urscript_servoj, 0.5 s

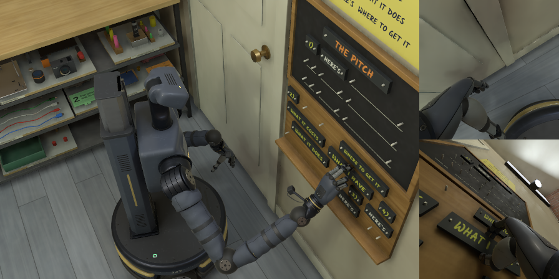R joints 27 43 -4 99 16 9 36, 649 -346 820, 96 29 1, -1 -1 100, 38, tips 15 20 124, 24 73 125, 7 73 125, -10 40 59, -21 40 53. L joints -17 16 -21 132 -5 -100 47, 293 169 332, -32 -13 -94, -86 -36 35, 96, tips 15 12 123, 21 -106 124, 4 -106 125, -13 -107 122, -28 -104 102. Torso joints 272. Base. Camera 72 -1356 2207, 7 67 -73, 98 -17 -6
servoj([0.4675, 0.7574, -0.0649, 1.7318, 0.2715, 0.1535, 0.6351]) # right
rq_move(154) # right
set_thumb([0.015, 0.020, 0.124]) # right
set_index([0.024, 0.073, 0.125]) # right
set_middle([0.007, 0.073, 0.125]) # right
set_ring([-0.010, 0.040, 0.059]) # right
set_little([-0.021, 0.040, 0.053]) # right
servoj([-0.2938, 0.2724, -0.3697, 2.3092, -0.0856, -1.7401, 0.8242]) # left
rq_move(0) # left
set_thumb([0.015, 0.012, 0.123]) # left
set_index([0.021, -0.106, 0.124]) # left
set_middle([0.004, -0.106, 0.125]) # left
set_ring([-0.013, -0.107, 0.122]) # left
set_little([-0.028, -0.104, 0.102]) # left
set_torso([0.272])
set_base([0.000, 0.000, 0.0000])

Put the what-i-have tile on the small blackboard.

servoj([0.3645, 0.7939, 0.0217, 1.8234, 0.2942, 0.1360, 0.6493]) # right
rq_move(195) # right
set_thumb([0.017, 0.047, 0.116]) # right
set_index([0.022, 0.057, 0.121]) # right
set_middle([0.006, 0.057, 0.120]) # right
set_ring([-0.010, 0.042, 0.056]) # right
set_little([-0.021, 0.041, 0.052]) # right
set_base([0.000, 0.000, 0.0002])
